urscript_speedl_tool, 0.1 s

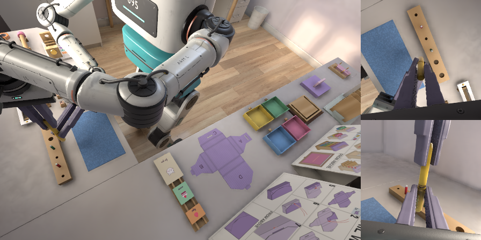R -324 581 270, -29 13 -95, -96 0 29, 16. L -326 512 266, -1 100 -3, -95 -2 -30, 14. Base. Camera 661, 14 84 52, 99 -16 0

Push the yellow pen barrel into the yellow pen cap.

speedl(in_tool([-0.002, -0.005, 0.000, 0.00, 0.00, 0.00]), a=5) # right
rq_move(236) # right
speedl(in_tool([0.000, -0.001, 0.000, -0.05, 0.00, 2.27]), a=5) # left
rq_move(235) # left
set_base([0.000, 0.000, 0.00])
